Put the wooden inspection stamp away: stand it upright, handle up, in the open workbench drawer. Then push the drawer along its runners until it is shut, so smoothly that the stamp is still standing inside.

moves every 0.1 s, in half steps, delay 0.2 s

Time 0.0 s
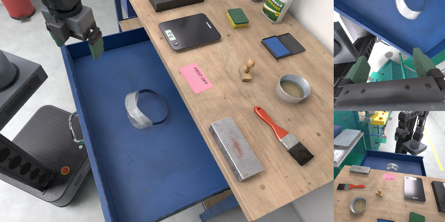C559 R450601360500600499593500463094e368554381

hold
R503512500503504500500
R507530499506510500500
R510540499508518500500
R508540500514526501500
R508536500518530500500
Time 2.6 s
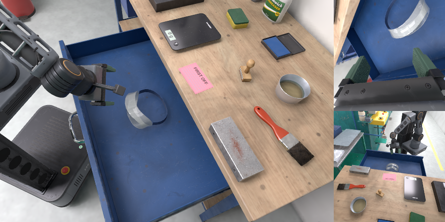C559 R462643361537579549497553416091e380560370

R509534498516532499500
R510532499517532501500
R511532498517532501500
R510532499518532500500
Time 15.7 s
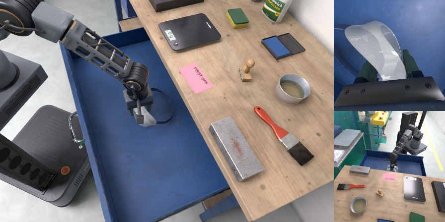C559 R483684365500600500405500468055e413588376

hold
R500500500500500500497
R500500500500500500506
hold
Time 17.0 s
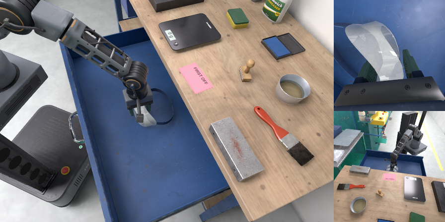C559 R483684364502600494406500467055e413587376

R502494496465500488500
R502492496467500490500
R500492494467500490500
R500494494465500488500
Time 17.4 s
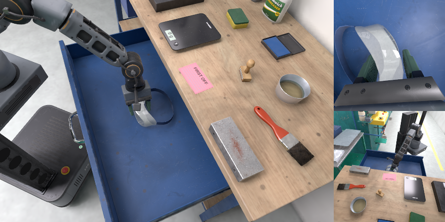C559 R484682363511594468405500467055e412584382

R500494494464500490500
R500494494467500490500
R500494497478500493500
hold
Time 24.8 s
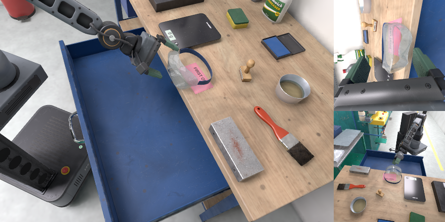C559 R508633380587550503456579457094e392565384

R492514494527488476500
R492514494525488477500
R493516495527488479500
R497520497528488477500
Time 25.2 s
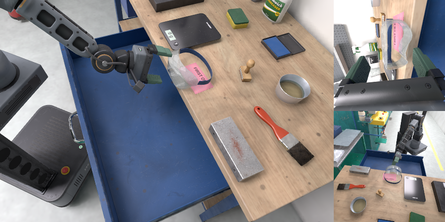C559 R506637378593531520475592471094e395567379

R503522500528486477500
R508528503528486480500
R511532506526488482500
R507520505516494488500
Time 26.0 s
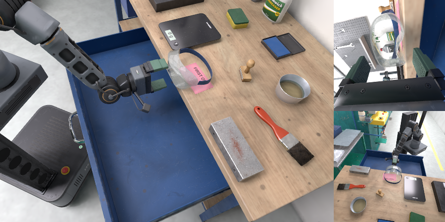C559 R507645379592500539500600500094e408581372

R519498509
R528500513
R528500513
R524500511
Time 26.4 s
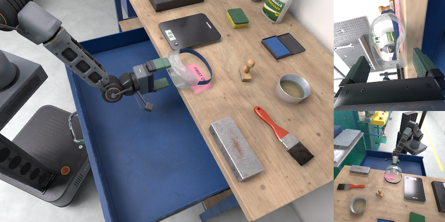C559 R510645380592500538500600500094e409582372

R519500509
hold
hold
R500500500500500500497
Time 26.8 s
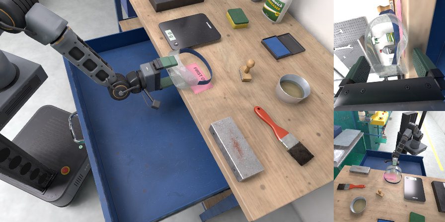C559 R515645382592500539500600500094e411584374

hold
hold
R500500500500500500497
hold
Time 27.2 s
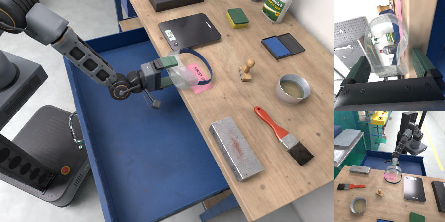C559 R515645382592500539500600500091e411584374

R500500500500500500497
hold
R500500500500500500497
hold
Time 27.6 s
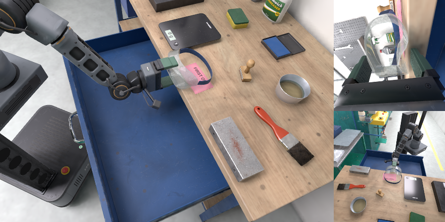C559 R515645382592500539500600500085e411584374

R500500500500500500497
hold
R499498501500500500497
hold
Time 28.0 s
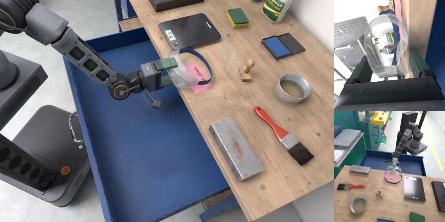C559 R515645382592500539500600500079e411584374

R500500500500500500497
hold
R500500500500500500497
hold
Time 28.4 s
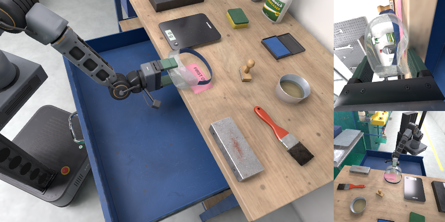C559 R515645382592500539500600500073e411584374

R500502500500500500497
hold
R500504500500500500497
hold
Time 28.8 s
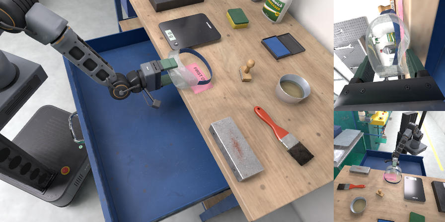C559 R515644382592500539500600500068e411584374

R500506500499500501497
hold
R500508500500500503497
hold
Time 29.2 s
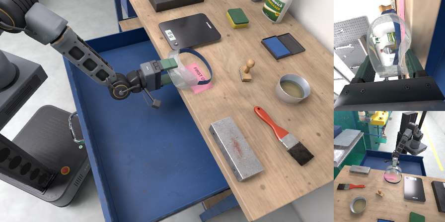C559 R515644382592499539501600500064e411584374

R500508500500500503497
R500508500500500503497
hold
R500508500499500501497
hold
R500508500500500503497
hold
R500508500499500501500
R500508500499500501497
hold
R500502500
R500498500
R500492500
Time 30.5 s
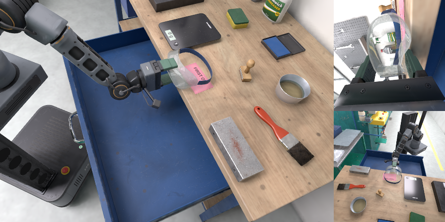C559 R515644382592499539501600501064e411584374

R500486500499500501497
R500482500500500500497
R500482500
R500488500
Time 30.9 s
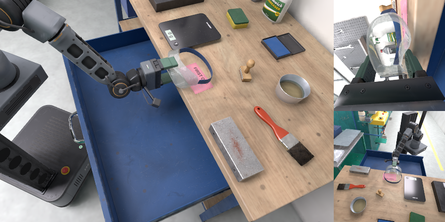C559 R515642382592500539499600500063e410583374

hold
hold
hold
R510484502
R521468505500504500500
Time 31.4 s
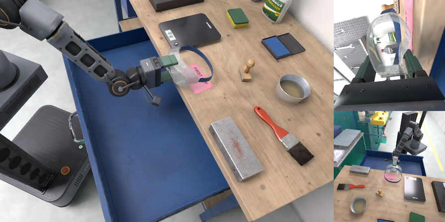C559 R515640382592500539500600500063e409581374

R534452507499510501500
R543438509497516503500
R552432510498520504500
R558436510498520504500
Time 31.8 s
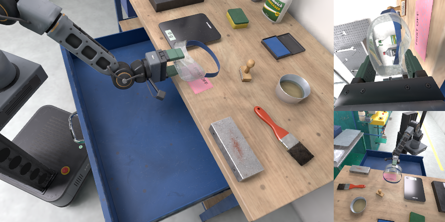C559 R520632383594501534499600500063e408580376

R563442508498520504500
R569450505498520504500
R579466504498520504500
R584482500499520501500
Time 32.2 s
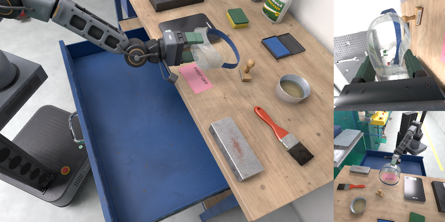C559 R534618386598504519496600499063e408579381

R581498500499516501500
R574510501499512501500
R550522501
R524530500500502500500
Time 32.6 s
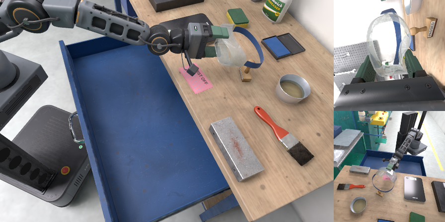C559 R551615386600507506493600498063e417593384

R509518498
hold
hold
R499500499
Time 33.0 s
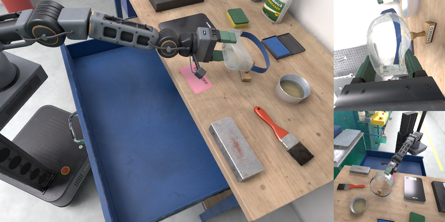C559 R557619386600507504493600498063e423606385

hold
R500502500
R499518499
R497536500
R496556498
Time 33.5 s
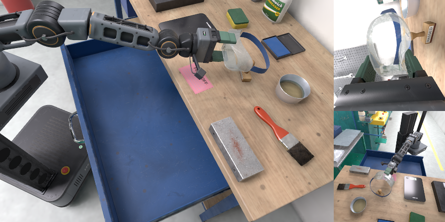C559 R557620386600507504493600499063e423606385

R494568500
R493568498
R492556500
R486534502
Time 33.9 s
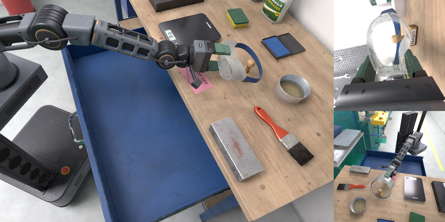C559 R556633386600507504493600498063e424609385

R481520503
R477504504
R476500506
R477498504
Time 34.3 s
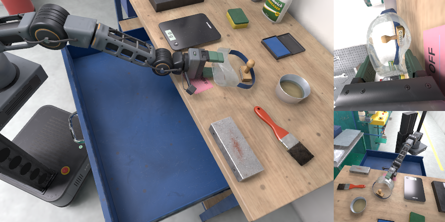C559 R552640386600507504493600498063e423608385

R477500504
R486500502500502500500
hold
R500500500
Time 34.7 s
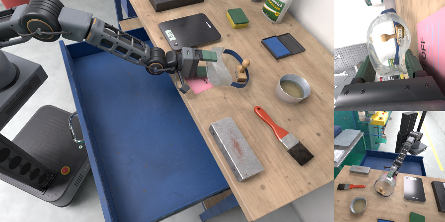C559 R547640387600507504493600498063e421601385

hold
R499498501
R491500505
R481500509
R471498513500498500500
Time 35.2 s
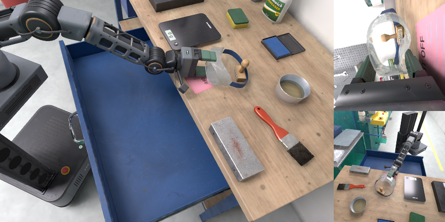C559 R547640387600507504493600499063e421600386

R464498517500496500500
R458500516500494500500
R457500515500494500500
R456498510500492500500
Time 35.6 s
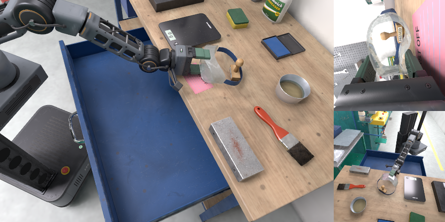C559 R541640390600507505493600498063e418594387

R456498508500488500500
R459500502500486500500
R462500499500486500500
R465500497500486500500
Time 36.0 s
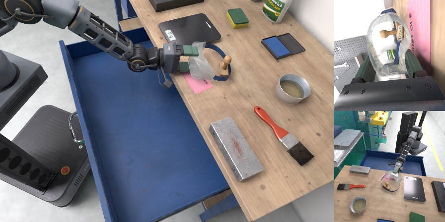C559 R531640392599507512493600498063e414586386

R471498494500486500500
R479500495500488500500
R485500495500492500500
R492500497500496500500
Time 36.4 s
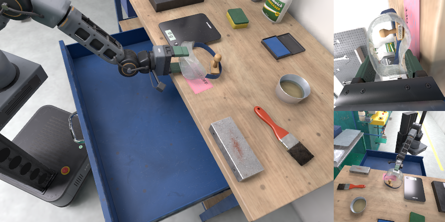C559 R523640392597507522493600497063e410582383

R497500500500498500500
hold
hold
R496500496501494499500
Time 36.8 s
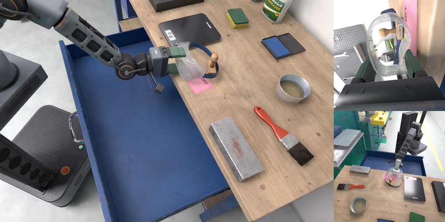C559 R521640391596507526493600497063e410581382

R492502491500490497500
R489504488502486496500
R486506491504484496500
R485508489503484494500
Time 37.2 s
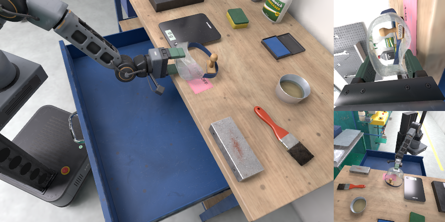C559 R520641390595507530494600496063e410581381

R486510491503486494500
R490510492502490496500
R493508495503494497500
R497504497503498497500
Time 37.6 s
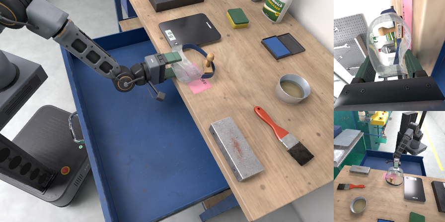C559 R517642388591502541498600499063e411584376

hold
R500502500
hold
hold
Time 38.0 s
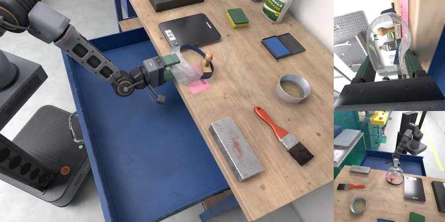C559 R517644387590500543500600500063e412585375

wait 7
R500500500500498500507
hold
R500498500
hold
R499498499
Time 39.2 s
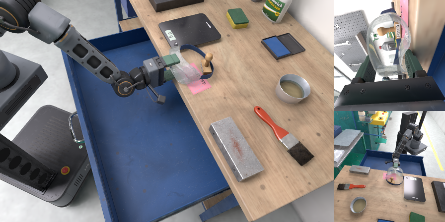C559 R517644387590500544500600500063e412585375

R494500497
R482500492
R471500486
R465498483
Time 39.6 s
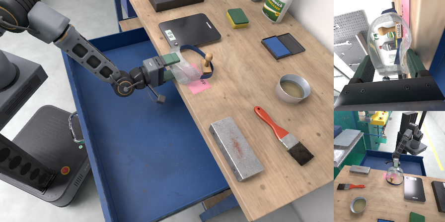C559 R516643387590500544500600500070e411585375

R464496484
R478496490
hold
R500500500
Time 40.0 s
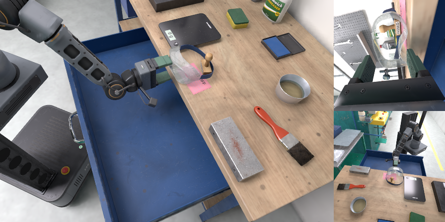C559 R509643383590500544500600500070e408581373

hold
R497498500499502501500
R488492492490508507500
R478486485482512513500
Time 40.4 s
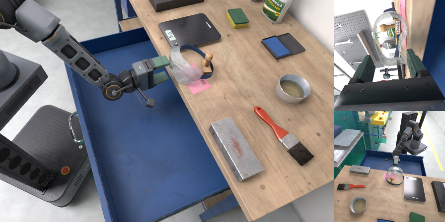C559 R508643383590500544500600500070e408580373

R482484486476514519500
R492486494473516521500
R500488500475516523500
R504486502476516521500
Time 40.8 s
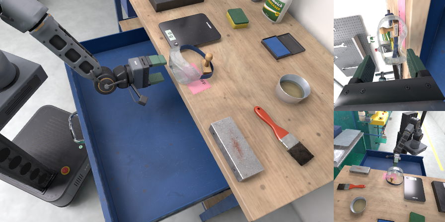C559 R505640380592513536491599488070e401573375

R508486503475514523500
R511486506476514524500
R514486509476514524500
R514484509476514524500
